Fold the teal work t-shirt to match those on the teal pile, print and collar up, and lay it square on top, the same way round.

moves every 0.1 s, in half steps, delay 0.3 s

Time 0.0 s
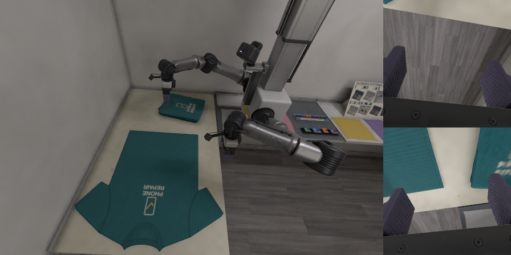C546 R472663473500600500505500600094e535631523 L549664371500600500506500600094e623622336

hold
B504500500
B516500500
B531501500
B544501500
B553501500
B557501500
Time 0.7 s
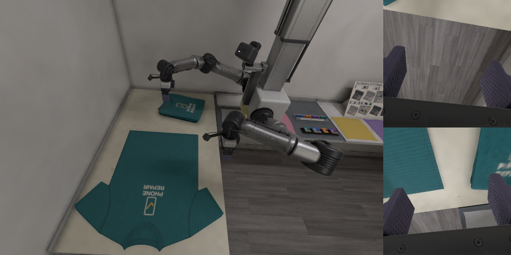C546 R469664473500600500505500600094e532631523 L546664371501600500506500600094e620622336

B556501500
B551501500
B541500500
B528500500
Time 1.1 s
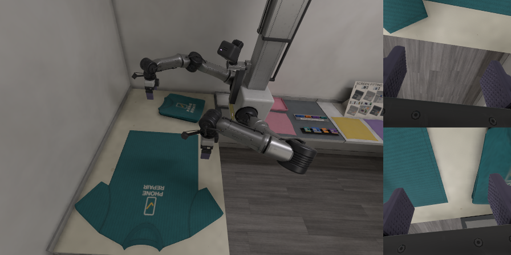C546 R444663473500600500505500600094e510631524 L521664372500600500506500600094e598622336

B512501500
hold
hold
hold
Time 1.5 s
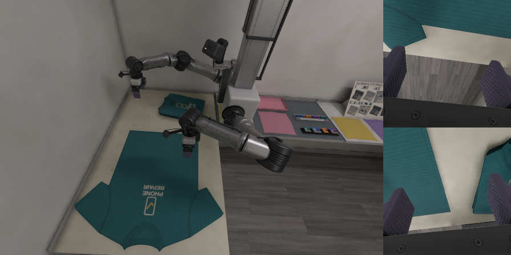C546 R427662474500600500505500600094e491631525 L504664372500600500506500600094e579622337

hold
hold
hold
hold
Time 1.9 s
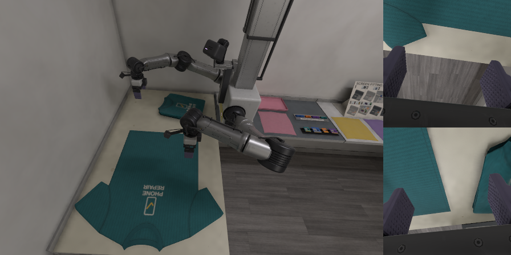C546 R429663474500600500505500600094e491631524 L506664372500600500506500600094e580622337

hold
hold
R502502498500502500476 L498502496500502500476
R508506498500504500500 L498506492500504500500
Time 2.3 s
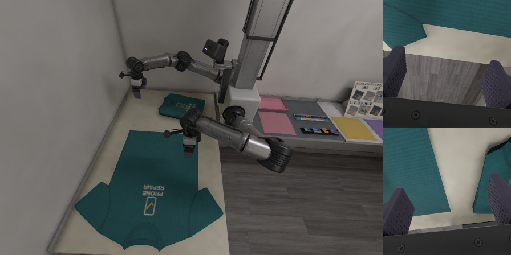C546 R429663474500600500505500600094e491631525 L506664372500600500506500600094e579622337

R512510497500508500500 L499510488500508500500
R518512495500512500500 L497514482500512500500
R527518491500516500500 L495518474500516500500
R531524490500520500500 L496522466500520500500
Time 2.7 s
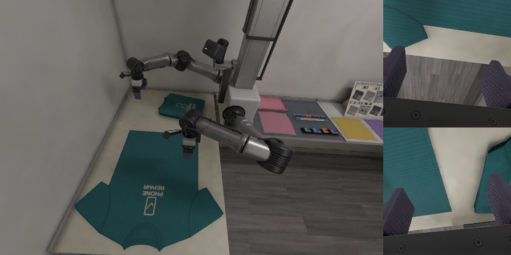C546 R430664474500600500507500600094e491631525 L505665371500600500508500600094e579623337

R537530488500524500500 L494528460500524500500
R545534484500528500500 L491534453498528500500
R549536485498532498500 L491536447498532500500
R551538483498534498500 L491538445500534500500
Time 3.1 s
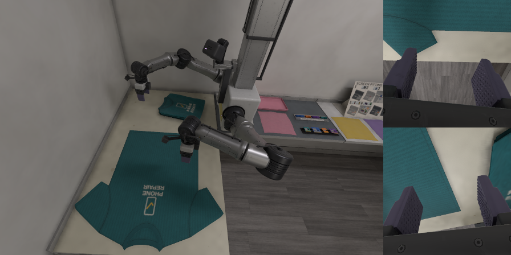C546 R436668472500600500521500598070e491630530 L504669364500600501522499598070e580628334

R553540483500534500500 L491540443500534500500
R553540481500534500500e506488508 L491540443498532500500
R553540483500534500500e506488504 L491538445498532500500
R551540483500534500500e504490500 L489538445500534500500
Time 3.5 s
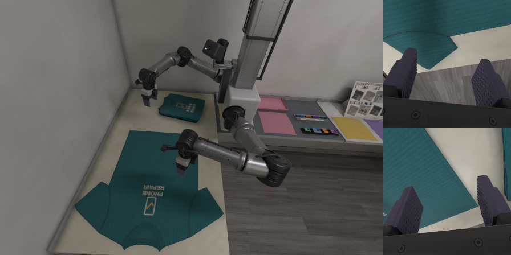C546 R446677468500600500544500590070e491628536 L502677353500600501545499589070e581636331

R551540483500534498500e504492498 L489540443500534500500
R553540483500534498500 L491540443498534502500
R553540483500534500500 L491538443498534502500
R553538483500534500500 L491538443500534500500
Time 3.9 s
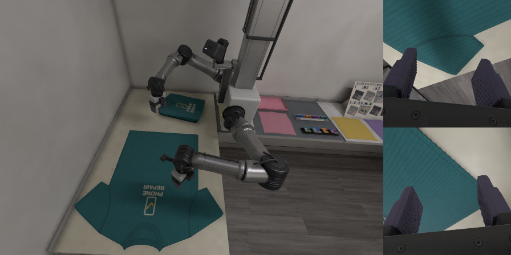C546 R458686464500600500566500575070e493626537 L500686341501600501566499575070e581639330

R553538481500534500500 L489540443500534500500
R551540483500534500500 L489538445498532500500
R551540483498532500500 L491538445498532500500
R553540483498532500500e508488472 L491540445500534500500
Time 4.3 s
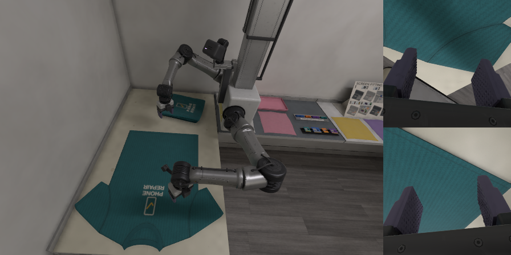C546 R470694460500600500583500555070e493624535 L498695328500600501583499555070e580643329

R553540483500534500500 L491540445500534502500
R551538483500534500500 L491538443498534502500
R549538483500532498500 L491536447498532500500
R547534485500530498500 L491534451500530500500
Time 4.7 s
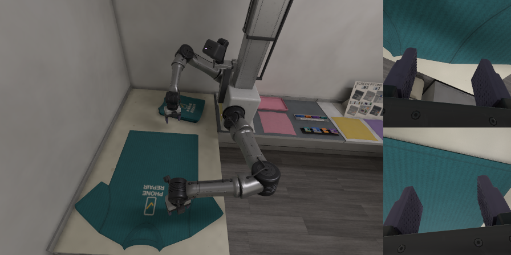C546 R482704456499600500595501533070e495622530 L496704316500600501595499532070e576647327

R541530488500526500500 L492530458500526500500
R535526490500522500500 L494526464498522500500
R527520491500518500500 L496522472498518500500
R520516493500514500500 L495516478500512500500
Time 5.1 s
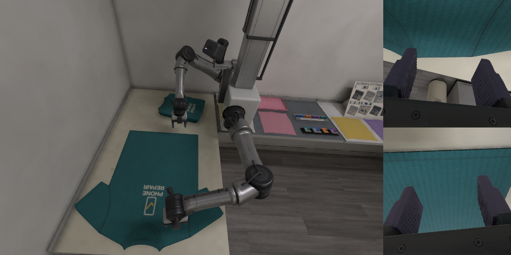C546 R492712453500600500600500509070e496621522 L494712304500600501600500509070e572652326

R514510495500508500500 L497510486500508500500
R508506496500504500500 L498504492500506502500
R504502498500502500500 L498502496
hold
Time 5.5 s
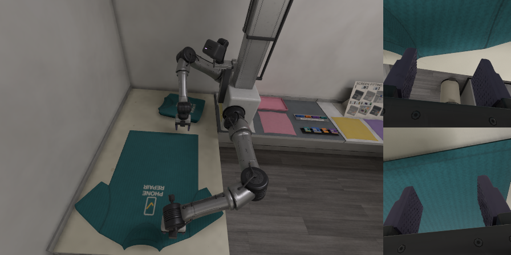C546 R498716451500600500600500496070e498620516 L493716299500600500600500497070e569656326

hold
hold
R500508500 L500506500
R500516500 L502516500
R502526500 L502528500
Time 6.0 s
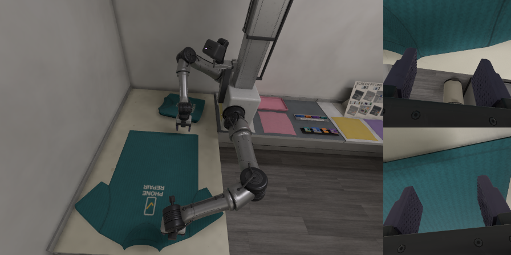C546 R498716451500600500600500495070e498620515 L493716298500600500600500495070e568657326

R504536500 L504536500
R504542500e482538497 L504540500
R504540498e474550507 L502540500498500498500
R504540500498502500500e473552509 L502540500
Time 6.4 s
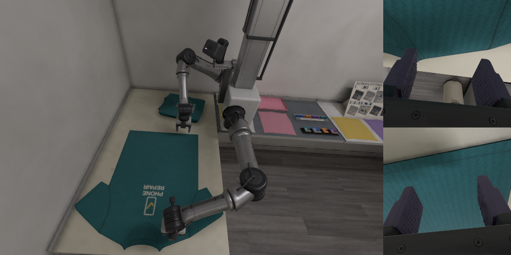C546 R499720451500600500600500495070e498622514 L493720298500600500600500495070e568657326

R502538500e478546507 L502538500
R502530500e484540505 L504530500
R502520500e490528503 L502520500
Re494514504
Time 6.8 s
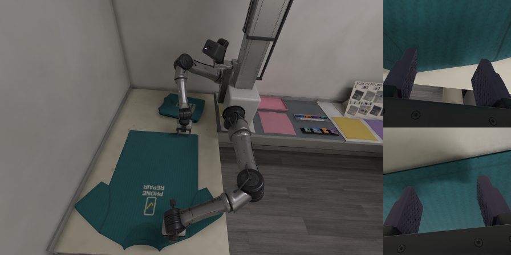C546 R499729451500600500600500495070e493631514 L493729298500600500600500495070e567659325

R500502500
hold
hold
hold
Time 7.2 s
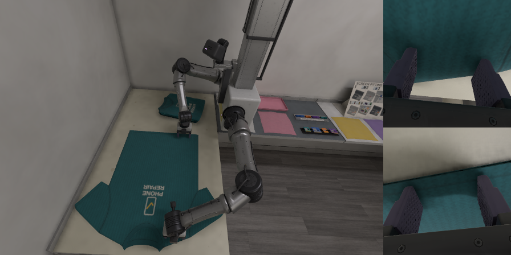C546 R500733451500600500600500494070e490638515 L494733298500600500600499495070e566660325

R500502500 L500502500
R500504500 L500504500
R500506500 L500504500
R500506500 L500504500
R500506500
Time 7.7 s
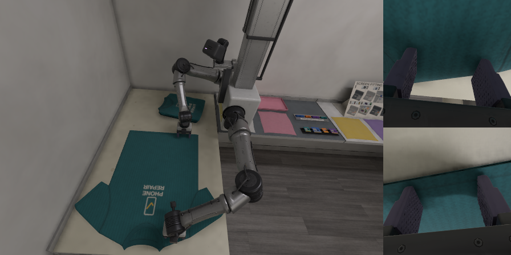C546 R500734451500600499600500494070e490638515 L494733298500600499600500495070e566660325

R500506500 L500502500
R500506500 L500504498
R500506500
L500502500
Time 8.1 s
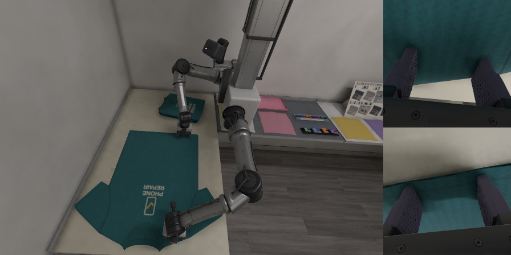C546 R500735451500600499600500494070e490639515 L494734298500600500600500495070e566661325

L500502500
R500504500 L500504500
hold
hold
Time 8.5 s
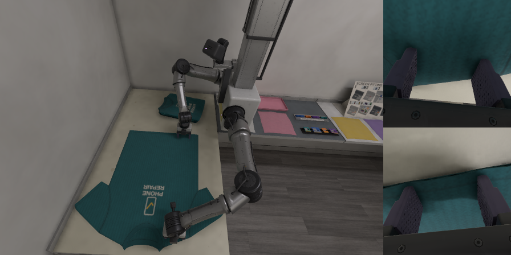C546 R500735451500600500600500494070e490639515 L494735298500600500600500495070e565661325

L500504500
R500506500
hold
R500504500
R500504500500500500490 L500506500500500500491
R500504500500500500490
R500506500500500500490
L502504500
R502504500
R504504502500500500503
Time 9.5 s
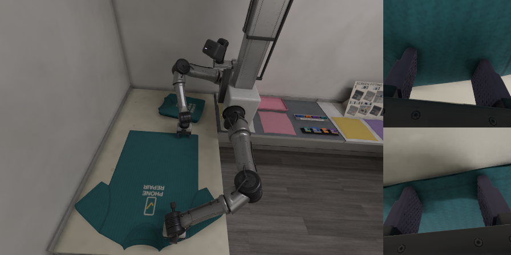C546 R500735450500600500600500494066e490639515 L494735298500600500600500495070e565661325

R502506502500500500495 L502506500500498500494
hold
L502506502
hold
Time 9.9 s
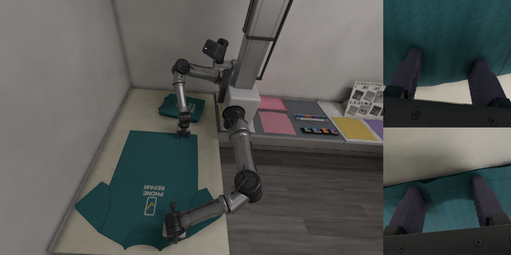C546 R500735450500600500600500494060e490639514 L494735297500600500600500495057e565661325

R504504502
hold
R502504502500500500492 L502506502500500500492
R502506502
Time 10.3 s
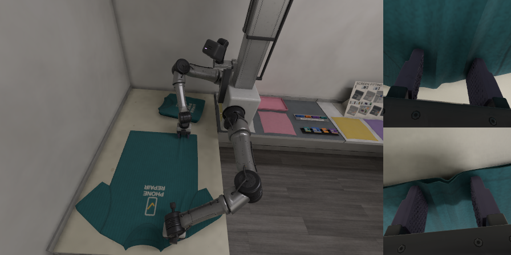C546 R500735450500600500600500494055e490639514 L494735297500600500600500495056e565661325

hold
hold
R502504502
hold
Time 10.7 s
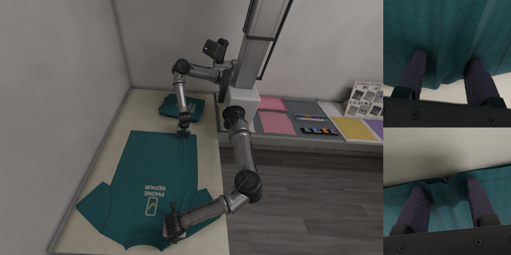C546 R500735450500600500600500494048e490639514 L494735297500600500600500495048e566661325

R502506502500498500493 L502506502500500498493
hold
R502504502500500500500
R502506502500500500504
hold
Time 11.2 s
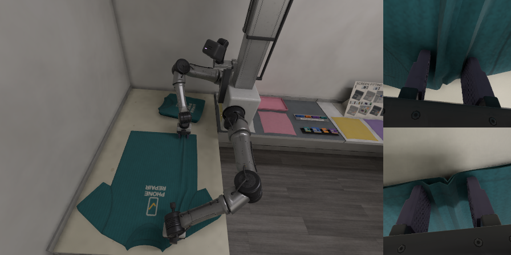C546 R500735450500600500600500495048e490639514 L494735297500600500600500495041e565661325

R502504502
R502504502500500500493 L502508502500500500493
hold
R502506502500500500492 L502506502500502500493
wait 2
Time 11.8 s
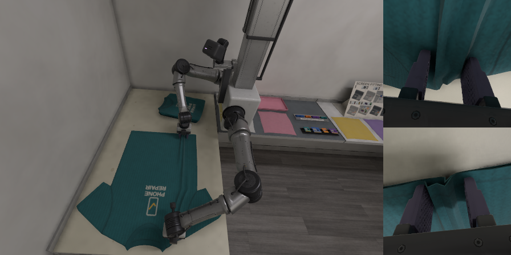C546 R500735450500600500600500495041e490639515 L494735297500600500600500496041e565661325

hold
R504504502500500500493 L502508502500500498492
hold
R502506502
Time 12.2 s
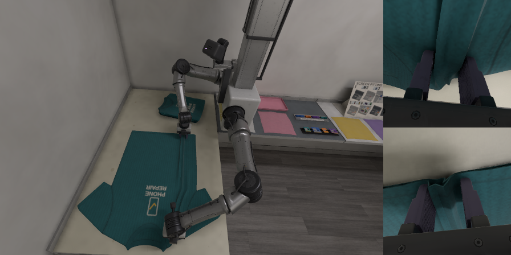C546 R500735450500600500600500495034e490639514 L494735297500600500600500495034e565661325

hold
hold
hold
R502506502500500500492 L504506502500500500493
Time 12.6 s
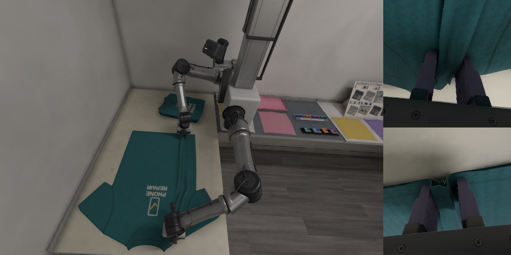C546 R500735450500600500600500495027e490639514 L494735297500600500600500495027e565661325

hold
R502504502
L502508502
hold
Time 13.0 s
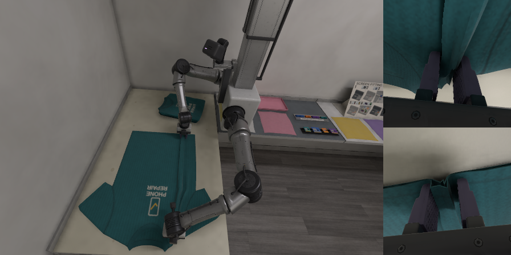C546 R500735450500600500600500495027e490639514 L494735297500600500600500495020e565661325

hold
R502506502500500500493 L502508502500500500492
hold
hold
hold
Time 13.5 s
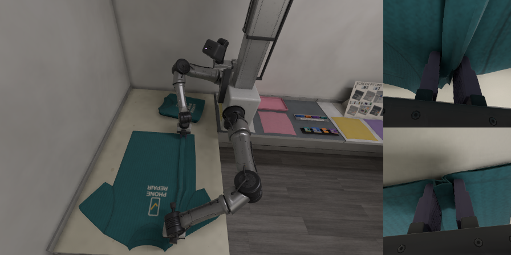C546 R500735450500600500600500495020e490639514 L494735297500600500600500495020e565661325

hold
hold
R504504502500500498493 L504508502500498498494
R504504502500500498493 L504508502500498498494
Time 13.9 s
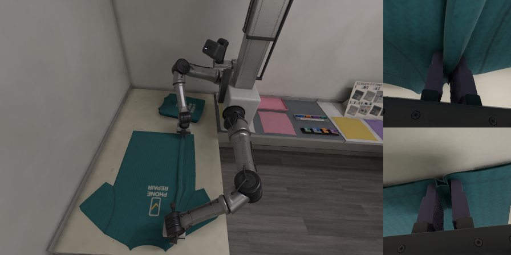C546 R499735450499600500600501495014e490639514 L494735297500600500600500495013e565661325

R504506502500500500493 L502508502
hold
R504506502500500500494
hold
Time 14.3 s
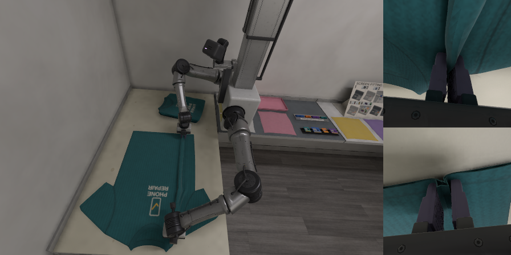C546 R500735450500600500600500495013e490639515 L494735297500600500600500495007e565661325

hold
L502506502
hold
R504504504 L502508502
hold
R504506502
hold
hold
hold
hold
hold
hold
L502506502
hold
L502508502
hold
hold
hold
hold
hold
hold
L502506502
hold
L502508502
hold
hold
hold
hold
hold
hold
L502506502
hold
L502508502
hold
hold
hold
hold
hold
hold
L502506502
hold
L502508502
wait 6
R502502502 L502504502
R502498502 L502498502
R502490504 L502488502
R500478504 L500478500
R496468502 L496468500
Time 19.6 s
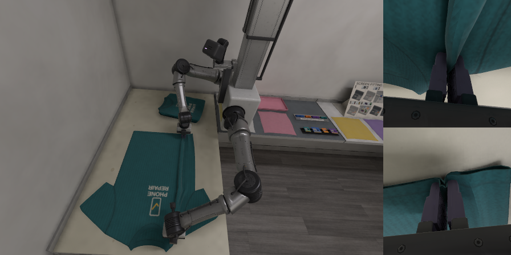C546 R500735450500600500600500495006e490639515 L494735297500600500600500495007e565661325

R496462502 L494460500500502500500
R494454502 L492452502
R490446503500500498500 L490446501
R488444505 L488444501
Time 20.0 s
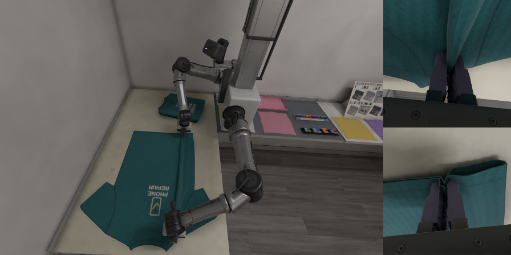C546 R499730451500600500600500495006e491636516 L494731298500600500600500495006e566660325

R488446505 L488446501
R486448505 L486446503
R484448505 L484446503
R480448507502500500500 L480448505
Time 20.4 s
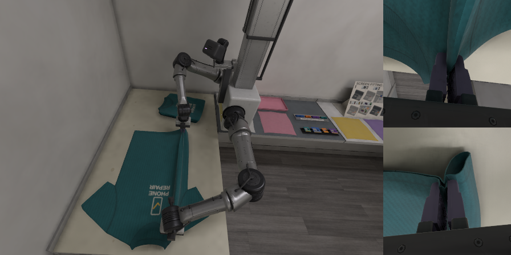C546 R497719451501600499600499495006e492631522 L491719298500600500600500495006e567658325

R478448507 L476450507
R474448507 L474448507
R471450508e511478519 L473450509
R469450510 L470450508
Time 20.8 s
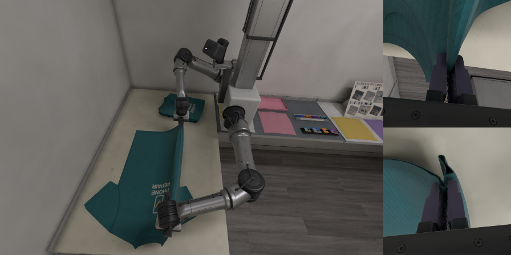C546 R494707453500600500600500495006e493626526 L488707299500600500600500495006e565660325

R467450510 L467450510
R465450510 L465450512
R463452512 L463452512
R465456510 L463458510e445502513
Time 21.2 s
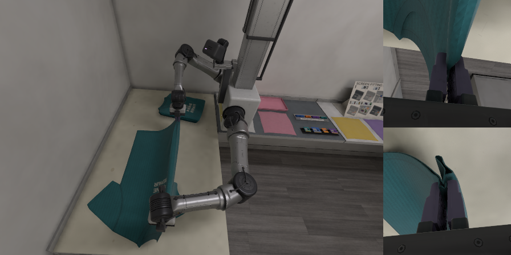C546 R488696454500600500600500495006e495622531 L482696301500600500600500495006e557667326

R467462510 L465464510e461478510
R467466510e502494504 L470464508e470468508
R468466508e502496504 L469466510e469466510
R469470510e502498506 L470468508e471470510
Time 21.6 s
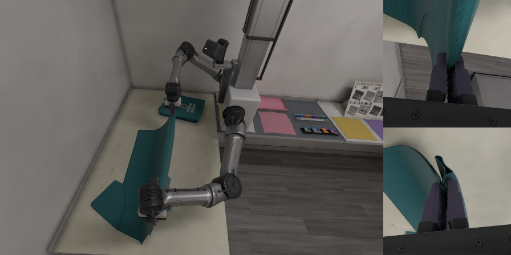C546 R480685457501600500600499495006e496620534 L474685303500600500600500495006e544671329

R473474509e502496504 L473472509e473474511
R480480507 L480480505e483482511
R488488503 L488488503
R494494502 L494494502
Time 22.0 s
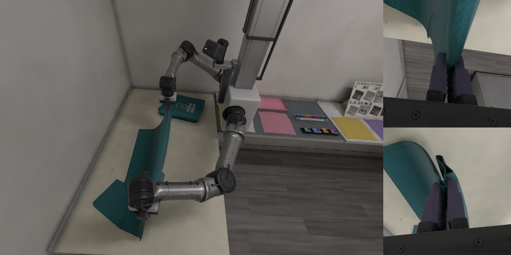C546 R473678459501600500600499495006e497619536 L467678305501600500600499495006e537664331

hold
hold
hold
hold
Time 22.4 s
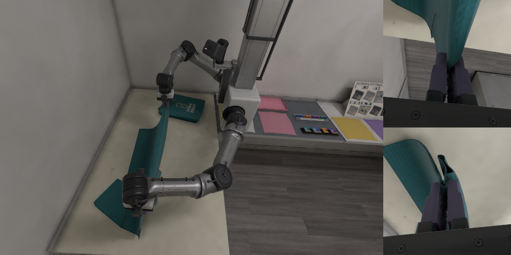C546 R470675460501600500600499495006e497619536 L464675306500600500600500495006e534661333

hold
hold
hold
hold
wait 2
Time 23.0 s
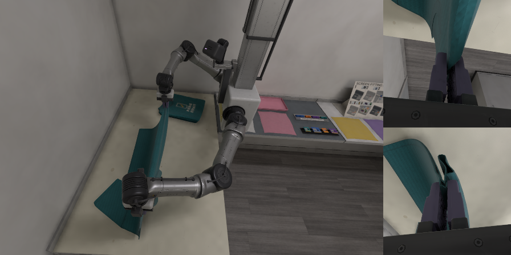C546 R470675460500600500600500495006e497619536 L464675306500600500600500495006e534661333

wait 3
R502500500 L502500500
R504502500 L504502500
R508504500 L508504498
R514506501 L512506499
R518510499 L518508499
R522512499 L522512499500500502500
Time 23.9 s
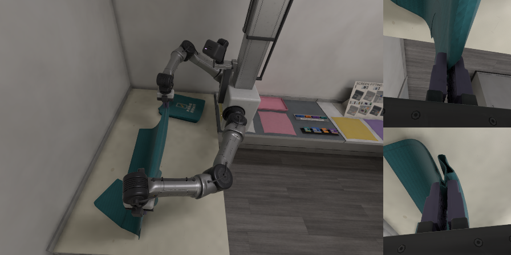C546 R470675460500600500600500495006e497618536 L465675306500600500600500495006e534662333

R526514499 L526516497
R530516500 L530518498
R534520500 L534520498
R538524498 L538524498
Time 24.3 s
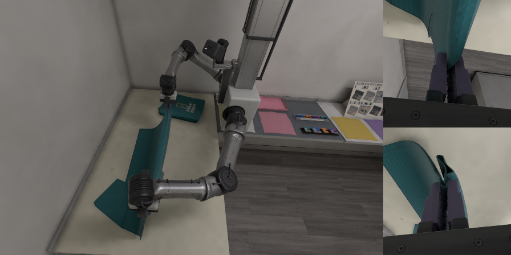C546 R475678460500600500600500495006e497618537 L469678306500600500600500495006e539663331

R540528498 L540526496
R540530498500500502500e504492496 L538530496500500502500
R538530498e504492494 L538532498
R538532498500500502500e502496492 L538534498500500502500
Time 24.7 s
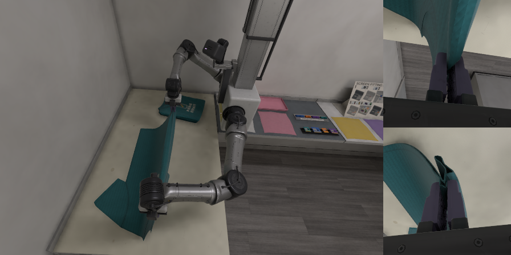C546 R483682459500600500600500495006e497618537 L476683306500600500600500495006e549665328

R536536498500500502500 L536536496
R534536498500500502500 L534536496500500502500
R534538498500500502500 L534536498
R534538500 L534538498502500502500
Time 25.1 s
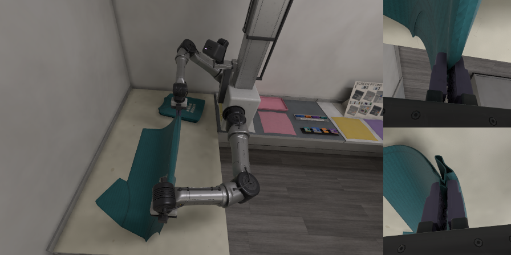C546 R491690459499600500600501495006e498617536 L485690305498600499600502495006e561665326

R534538500500500502500 L532538498
R534538498 L532538498500500502500
R534538498500500502500 L534538498500500504500
R534538500502500502500 L534538496e540502502
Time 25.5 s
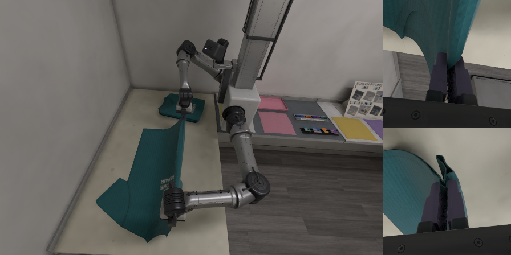C546 R498698459497600500600503495006e497617533 L492698305497600500600503495006e571664325

R534540500502500504500 L534538496500500504500
R532538498500500504500 L532538498
R532536498500500504500e508496462 L534538498500500504500
R534538500500500506500 L532538498502500506500
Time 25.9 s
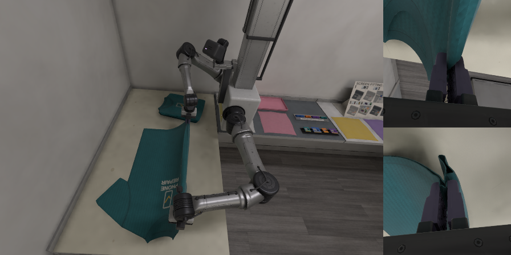C546 R506707458495600500600505495006e497618528 L500707304494600500600505495006e580663326

R534538498500500506500 L534538498502500506500
R534538498502500504500 L534538498500500506500
R534538498502500504500 L534536496500500506500
R534536500500500506500e498522464 L534536496500500504500
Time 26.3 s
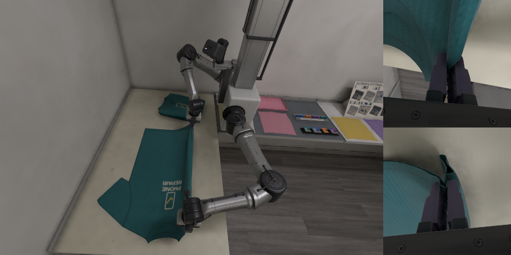C546 R513715458491600500599509495006e499618520 L507716304490600500599510495006e588662327

R534534500500500506500e487536473 L534534498500500504500
R534530500500500504500e483544479 L532530500500500506500
R532526498500500504500e481548483 L530526498
R528522498500500504500e483548487 L528522498500500502500
